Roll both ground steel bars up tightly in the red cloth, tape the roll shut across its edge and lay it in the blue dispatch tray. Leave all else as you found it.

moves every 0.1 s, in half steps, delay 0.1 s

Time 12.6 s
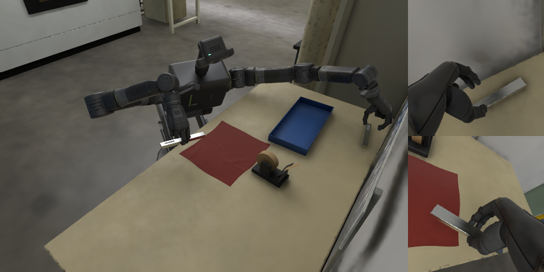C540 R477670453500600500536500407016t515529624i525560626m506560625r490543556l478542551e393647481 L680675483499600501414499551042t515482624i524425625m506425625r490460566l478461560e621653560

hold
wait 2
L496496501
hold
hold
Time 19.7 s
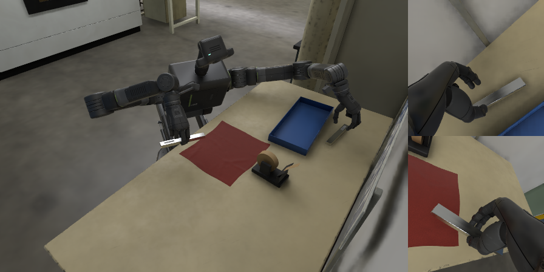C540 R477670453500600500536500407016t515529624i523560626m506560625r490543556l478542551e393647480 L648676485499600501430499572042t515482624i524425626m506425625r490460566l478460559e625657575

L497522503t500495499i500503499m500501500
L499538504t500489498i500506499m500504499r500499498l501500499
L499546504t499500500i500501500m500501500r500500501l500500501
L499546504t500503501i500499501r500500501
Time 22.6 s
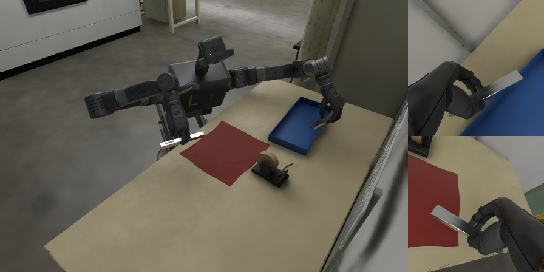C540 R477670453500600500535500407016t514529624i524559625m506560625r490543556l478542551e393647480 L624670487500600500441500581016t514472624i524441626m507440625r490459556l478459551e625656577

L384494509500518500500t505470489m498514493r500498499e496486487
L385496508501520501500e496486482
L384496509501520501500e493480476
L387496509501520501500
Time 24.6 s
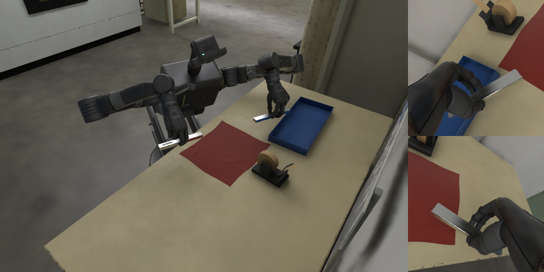C540 R473670451500600500545500411016t516528624i524560625m507560625r490543556l478542551e387647470 L570670498500600500455500589016t514472624i524441626m506440625r490457556l478458551e606649578

B484440551
B484437554
B483434555
B483433556
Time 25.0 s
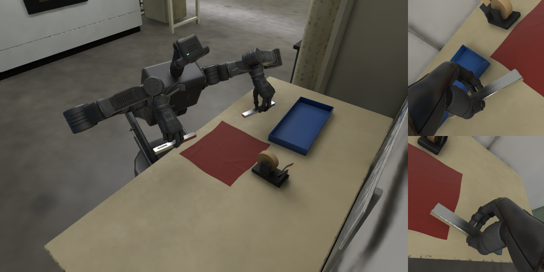C540 R469670448500600500558500419016t516528624i524560625m507560625r490543556l478542551e380647453 L557670510499600500441500581016t514472624i524441626m506440625r490457556l478458551e579649595

B484435554
B485438553
B485443548
B486449543
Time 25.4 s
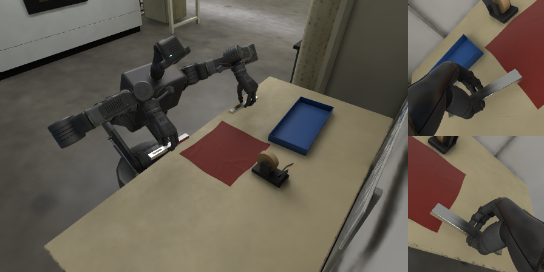C540 R464670443500600500570500429016t516528624i524560625m507560625r490543556l478542551e376647435 L541670518500600500429500571016t514472624i524441626m506440625r490457556l478458551e551649606

B488456537
B491466530
B493475521
B496485513
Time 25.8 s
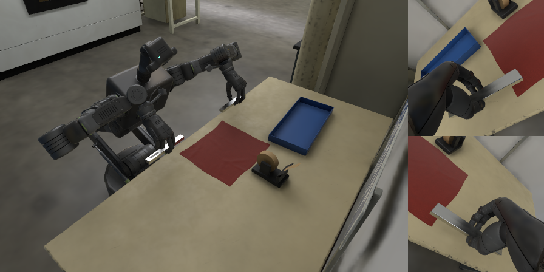C540 R461670440500600500577500436016t516528624i524560625m507560625r490543556l478542551e375647424 L532670522500600500423500564016t514472624i524441626m506440625r490457556l478458551e533649610

hold
hold
hold
hold
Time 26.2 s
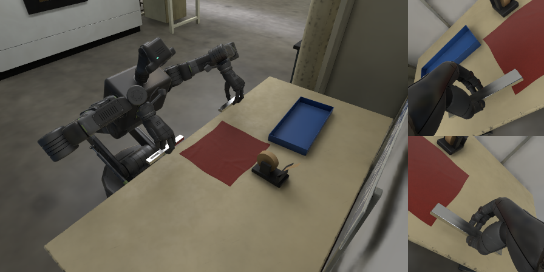C540 R462670441500600500577500436016t516528624i524560625m507560625r490543556l478542551e375647423 L532670523499600500422499563016t514472624i524441626m506440625r490457556l478458551e531649611

hold
hold
hold
hold
R499496501 L499496501
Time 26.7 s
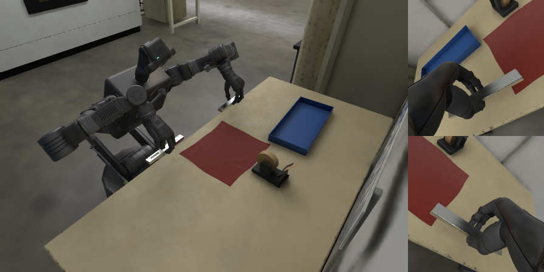C540 R462670440500600500577500436016t516528624i524560625m507560625r490543556l478542551e375647423 L531670523500600500422500563016t514472624i524441626m506440625r490457556l478458551e531649611

hold
R499498501e499494501 L499496501e499494501
Re497488503 L499496501e496488504
Re493482504 L499496501e494482506
Re492478506 Le493480507
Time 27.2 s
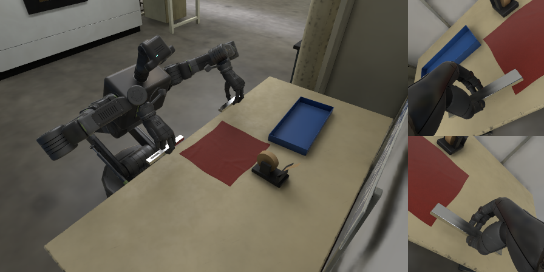C540 R462670441500600500577500436016t516528624i524560625m507560625r490543556l478542551e374645423 L531670523500600500422500563016t514472624i524441626m506440625r490457556l478458551e531647612

Re490474507 Le493474507
Re490472507 Le492472509
Re489468509 L499498501e490466510
R499500501e490470507 Le489470509
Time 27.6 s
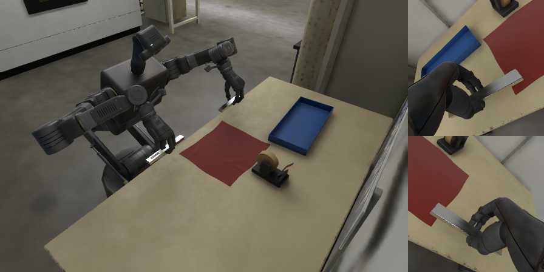C540 R462670441500600500577500436016t516528624i524560625m507560625r490543556l478542551e372640425 L531670523500600500422500563016t514472624i524441626m506440625r490457556l478458551e528641614

Rt502530489i497487496e492470506 Le490472507
Re492468509 Le489468506
Re490464510 Le487462507
R496496501e492460511 Le487460507
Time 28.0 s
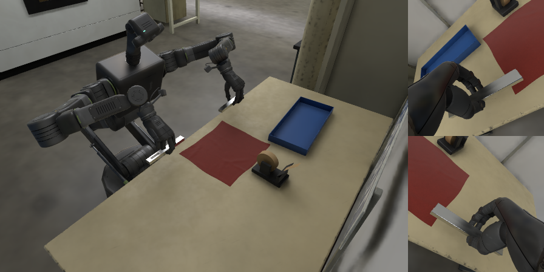C540 R462670440500600500577500436016t515529624i524560626m507560625r490543556l478542551e369633427 L531671523499600500422499563016t514472624i524441626m506440625r490457556l478458551e526635616

Re493464510 Le489464506
R499496501e494466509 L499496501e489466503
Re496462510 Le489462503
R499494501e496460510 Le489462503
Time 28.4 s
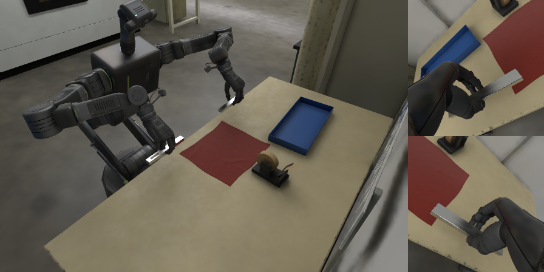C540 R462670440500600500577500436016t515529624i524560626m507560625r490543556l478542551e368626429 L531670523499600500422499563016t514472624i524441626m506440625r490457556l478458551e524627617

Re497464508 Le490464501
Re499470507 Le492470500
R499494501e499470507 L499494501e492472500
Re500468508 Le492468500
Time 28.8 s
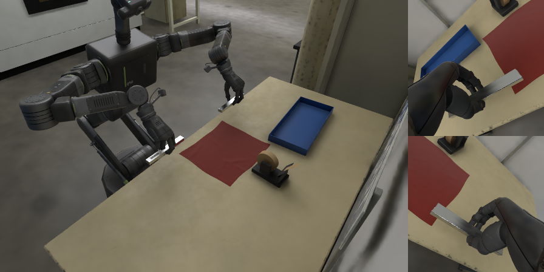C540 R462670440499600500577500436016t515529624i524560626m507560625r490543556l478542551e367619431 L531671523499600500422499563016t514472624i524441626m506440625r490457556l478458551e522621618

Re500468508 Le492468497
R497494503e501468507 Le492468497
Re501468507 Le492468497
R499494501e501474507 L499494501e494474497
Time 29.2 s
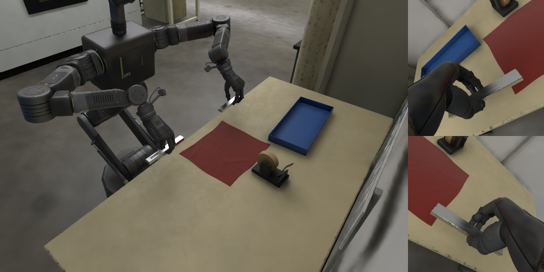C540 R462670441500600500577500436016t515529624i524560626m507560625r490543556l478542551e367613432 L531670523499600500422499563016t514472624i524441626m506440625r490457556l478458551e520615618

Re501482504 Le496482499
Re500488503 Le497488497
L499492501
hold
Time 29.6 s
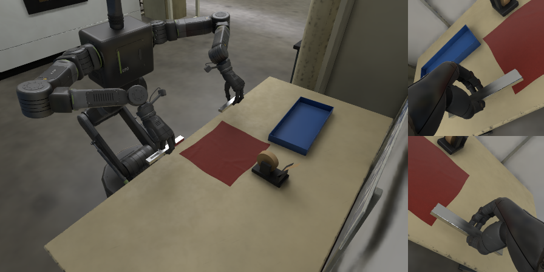C540 R462670440500600500577500436016t515529624i524560626m507560625r490543556l478542551e367610433 L531670523499600500422499563016t514472624i524441626m506440625r490457556l478458551e519612617

hold
hold
R499490501
hold
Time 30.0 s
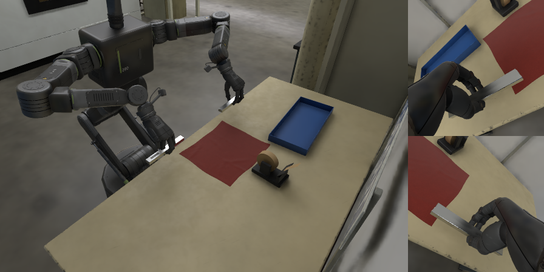C540 R462670441500600500577500436016t515529624i524560626m507560625r490543556l478542551e367610433 L531670523499600500422499563016t514472624i524441626m506440625r490457556l478458551e519612617

hold
R514496506 L511494491
R535500510 L524496482
R567504518 L537500474
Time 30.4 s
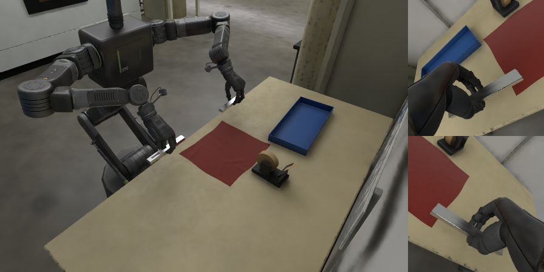C540 R465670441500600500577500436016t515529624i524560626m507560625r490543556l478542551e370610433 L534670521500600500422500563016t514472624i524441626m506440625r490457556l478458551e520612616

R589506524 L542502472
R603506529 L545502469
R608508531 L545500469
R609506529 L542498469e504498459
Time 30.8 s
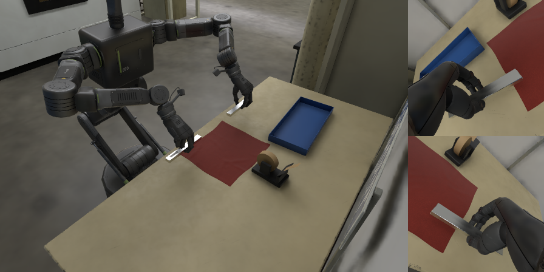C540 R484673446499600500577501436016t515529624i524560626m507560625r490543556l478542551e391611436 L543672515499600500423499563016t514472624i524441626m506440625r490457556l478458551e521613609

R609508529500502500500 L544498470e503498460
R610508528 L544500467e503500458
R612508529 L544500467
R610510528500500497500 L542502469
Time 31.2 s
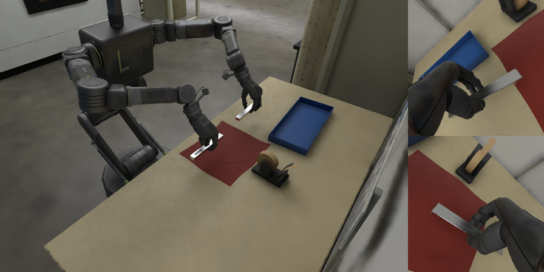C540 R507676452498600501577502436016t515529624i524560626m507560625r490543556l478542551e412614445 L552673508499600500422499563016t514472624i524441626m506440625r490457556l478458551e521613602

R608508528 L542498469
R593518525 L537498472
R574528520 L528496477
R544536510499502499500 L516494487
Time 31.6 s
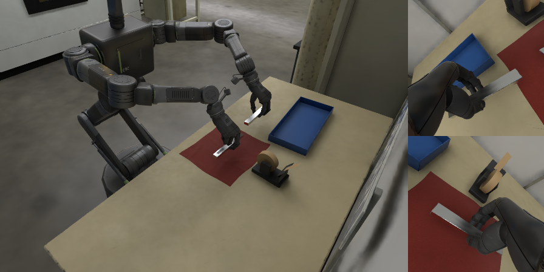C540 R527681457499600501577501436016t515529624i524560626m507560625r490543556l478542551e430619460 L560674502499600500422499563016t514472624i524441626m506440625r490457556l478458551e521615594

R514538503t501522492i498489496m499488494 L504494496501498499500t503470489i497516494m500513494
R497532497t500508498i499496499m500496498
R494524497t500499500i500501500m500501500
R496510499t500499500i500502500m500501500
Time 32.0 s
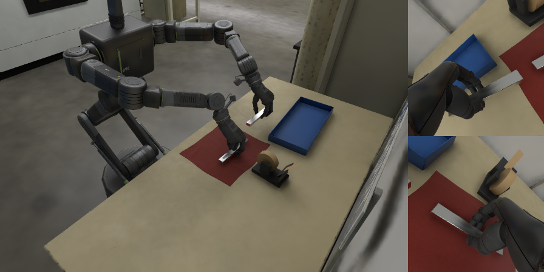C540 R529688457499600500576501435019t515527625i524561626m507561625r490543556l478542551e432624463 L561674502499600501422499562016t514472624i525441626m507440625r490457556l478458551e521615593

R497500500t500499500i500502500m500502500
Rt500499500i500503500m500502500
R497496500t501496500i500507500m500506500r500499501l500499501
R497482500t501494500i500508500m500507500r500499502l500498504
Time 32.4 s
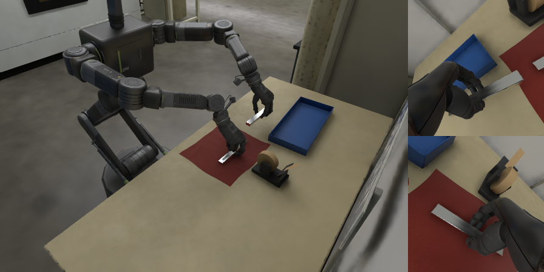C540 R529689457499600500576501435025t515525625i524565626m507564625r490543556l478541551e432624463 L561674502499600501422499562016t514472624i525441626m507440625r490457556l478458551e521615593

R494466497t500497500i500505500r500498506l500499503
R487452490t500501500i500502499r500499504l501499505
R474448480499500496500i500500499 L494492497t505470488i496516493
R453458456497498494500r500498503l501499504 L489494486
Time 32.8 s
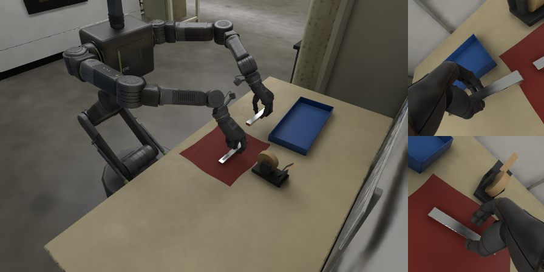C540 R527681455500600500576500435032t515523625i524570625m507570625r490541561l479539557e430620460 L561674502499600501422499562016t514472624i524441626m507440625r490457556l478458551e521615593

R433472434494498492500r500498503l500500502 L483496469
R420484421493500493500r500499503l500500502 L473498448e493500451
R418484418493500493500 L466500429e487498434
R419482417493498490500r500501501 L459500417
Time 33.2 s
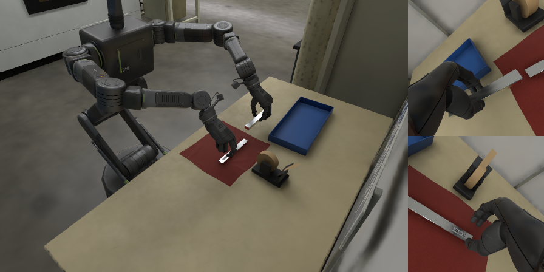C540 R514677441505600495576493436032t516523625i524570625m507570625r490539565l478539559e414616446 L557675492499600501422499563016t514471624i524441626m507440625r490457556l478458551e520615584

R422480417491496489500r500501501 L457502412
R428476414490492487500r500501501 L456502411
R436470411489486483500 L457502412
R449466410486482480500 L457502412
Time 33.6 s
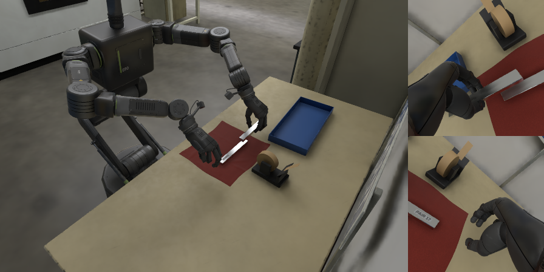C540 R500673423515598489578481441032t516523625i524570625m507570625r490540566l478539560e395615437 L549677475499600501422499562016t514471624i524441626m507440625r490457556l478458551e514617567

R459466417484480479500 L459500411e447510405
R473472436487482482500 L459500411e437510404
R481480456491488486500 L461504417e429516404
R491488480496494493500 L467518434
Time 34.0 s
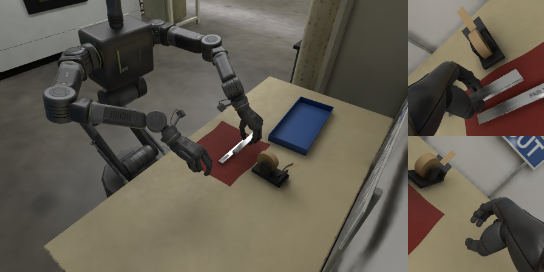C540 R494667409529594484582467453032t516523625i524570625m507570625r490540566l478539560e382616434 L541678456499600501422499563016t514471624i524441626m507440625r490457556l478458551e503620548

L476530453
L489534477
L494534494t504477492i498512495m499510495
L500528503t501492499i499504499m500504499
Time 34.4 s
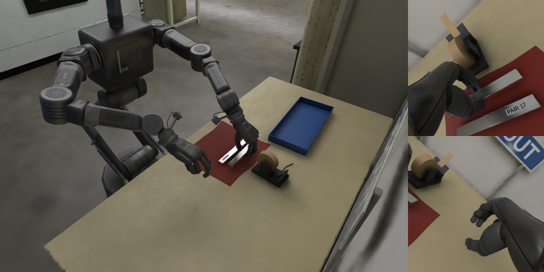C540 R494667408530594483582466454032t516523625i524570625m507570625r490540566l478539560e382616434 L538686449499600501422499562016t514472624i524441626m507440625r490457556l478458551e493626539

L499522504t500501500i500499500m500499500
Li500499500m500499500
Lt500501500i500498500m500498500
Lt500501500i500498500m500497500
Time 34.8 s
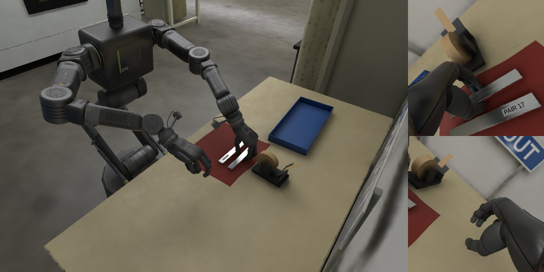C540 R494667408530594483582465454032t516523625i524570625m507570625r490540566l478539560e382616434 L538689449500600501422499563021t514474625i524439626m507438626r490457556l478458551e492628539

Lt500504500i500493500m500494500r500501501l500501501
L499490504t500505499i500492499m500493499r500501502l501502503
L500480506t501500500i500497500m500498500r500502506l500502505
L506472511496500501500t501503500i500494500m499495500r500501504l500501503
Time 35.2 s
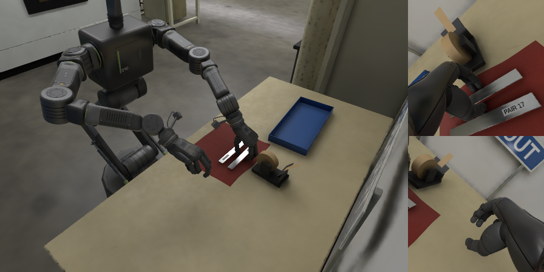C540 R494667408530594483582466453032t516523625i524570625m507570625r490540566l478539560e382616434 L538687449500600501422499563031t514478624i524432625m507432625r490458559l479460554e493627539

L514472520494500503500t501508500i500490500m499490500r500503504l500500502
L524482530492502506500i500489500m500489500r500502503l501500502
L531492534490502507500t500505500m500493500r500501503
L536498538490500507500i500498500l500500502
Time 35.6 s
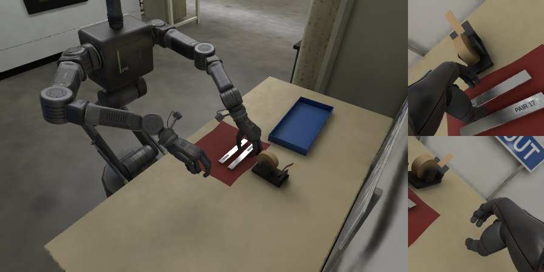C540 R494667408530594483582466454032t516523625i524570625m507570625r490540566l478539560e382616433 L542684453496600496422500563049t515485624i524421626m506421625r490461563l479461557e501625547

L534498537490500507500r500500502l500500502
L534498537490502507500r500499502
L533498535490502507500l500500502
L528498531492500506500
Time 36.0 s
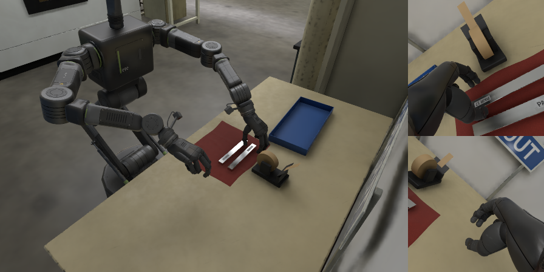C540 R494667408530594483582466453032t516523625i524570625m507570625r490540566l478539560e382616433 L549684460492599489423500564050t515486625i524421626m506421625r490460566l478461559e507627555

L520498523493500504500
L509498511
hold
L499496504l501500500
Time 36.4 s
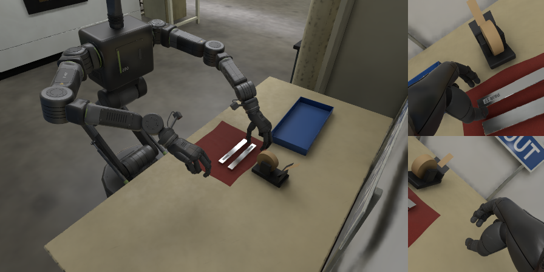C540 R494667408530594483582466453032t516523625i524570625m507570625r490540566l478539560e382616434 L552684462490599487423501564050t515486625i524421626m506421625r490460566l478461560e509628558

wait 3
R500498503
hold
R501498504
hold
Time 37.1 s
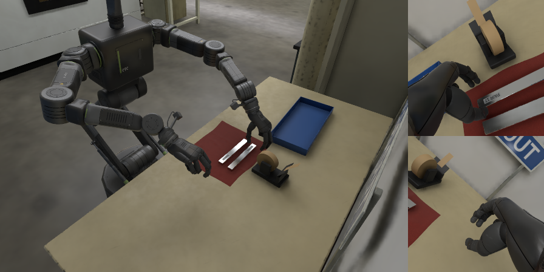C540 R494667408530594483582466453032t516523625i524570625m507570625r490540566l478539560e382616434 L552684462490599487423501564050t515486625i524421626m506421625r490460566l479461560e509628558

hold
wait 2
R500498506501500499500
R503498508508502497500e507494501
R504496516516504493500e507492501
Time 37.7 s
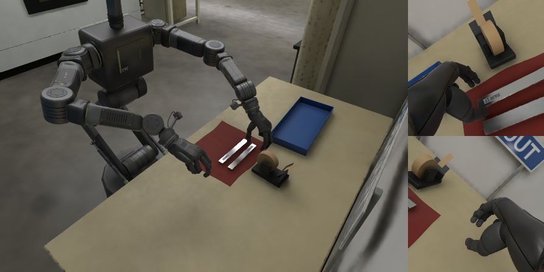C540 R494667409531594484581466453032t516523625i524570625m507570625r490540566l478539560e382616434 L552684462490599487423501564050t515486625i524421626m506421625r490460566l479461560e509628558

R509494523524508490500
R511494531534510486500 L500498506
R514492537542512483500e506502500
R519486541554516480500e506498500 L500498503
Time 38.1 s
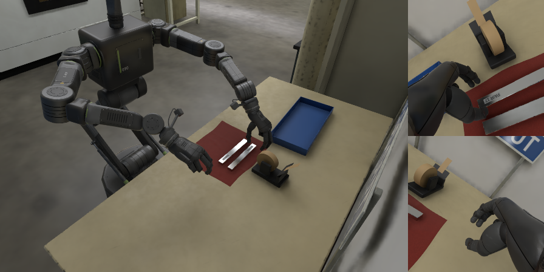C540 R497667414537593500576470442032t516523625i524570625m507570625r490540566l478539560e382616434 L552684463490599487423501564050t515486625i524421626m506421625r490460566l479461560e509627559

R520480545561520479500e504494501
R523474548569522476500e504500501
R524466549576524474500e504502501
R526460548586528473500e506504500
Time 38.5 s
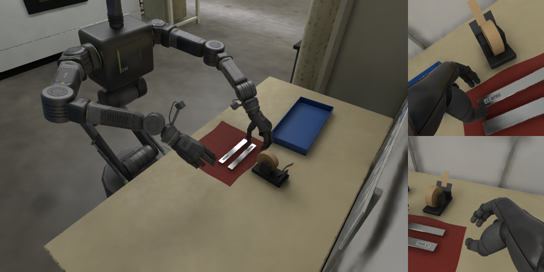C540 R502662423553578532563488423032t516523625i524570625m507570625r490540566l478539560e383615434 L552684462490599487423501564050t515486625i524421626m506421625r490460566l479461560e509627558

R527452544595532473500e506504500
R526444537600534473500e506502500
R526438528606536473500e504500501
R524434518614538473500e504500501 L499496504
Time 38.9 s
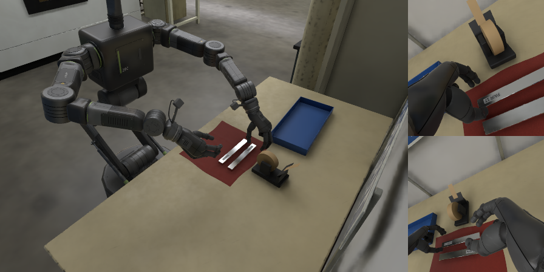C540 R508651432575535556546533418032t516523625i524570625m507570625r490540566l478539560e383615434 L552684462490599487423501564050t515486625i524421626m506421625r490460566l479461560e509627558

R520434506619538474500e504500501
R518436493624538477500e504502501
R513438482627538477500e503506500
R510448473631540478500e503508500
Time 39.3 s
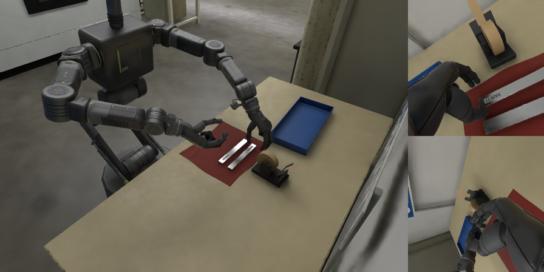C540 R513636431590478538538581456032t516523625i524570625m507570625r490540566l478539560e383615434 L552684463490599487423501564050t515486625i524421626m506421625r490460566l479461560e509627558

R504458465636540480500e503508500
R501468459637538478500
R496482456636538480500
R493498456633538480500
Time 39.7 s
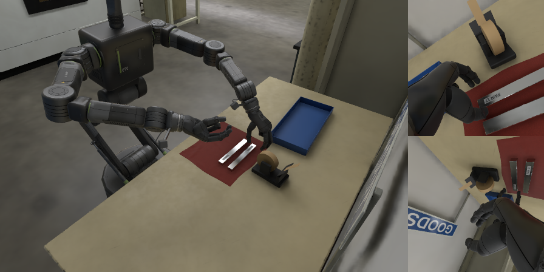C540 R514628420587456478549583526032t516523625i524570625m507570625r490540566l478539560e384615434 L552684463490599487423501564050t515486625i524421626m506421625r490460566l479461560e509627558

R491506460633538480500
R490518468630536480500
R487524473627534480500
R486532480624534480500
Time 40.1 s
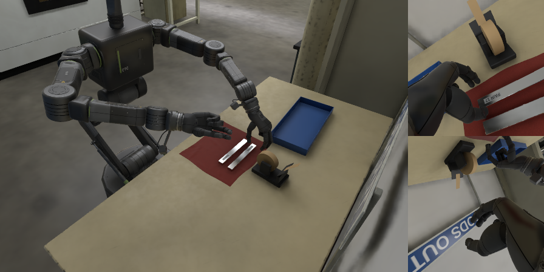C540 R511632410570490429570529565032t516523625i524570625m507570625r490540566l478539560e384615434 L552684463490599487423501564050t515486625i524421626m506421625r490460566l479461560e509627558

R487534487617536481500
R487536496612536484500
R487536504606534484500e504500501
R487534510599532485500e506500500
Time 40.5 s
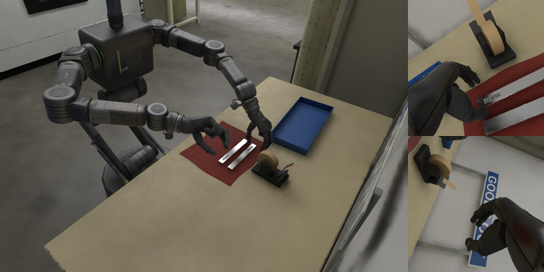C540 R508642407554543428584471545032t516523625i524570625m507570625r490540566l478539560e384616434 L552684462490599487423501564050t515486625i524421626m506421625r490460566l479461560e509627558

R489532514592532487500e504498501
R490528516581530490500e504500501
R492522517574528491500e504498501
R493522518565526494500e504500501
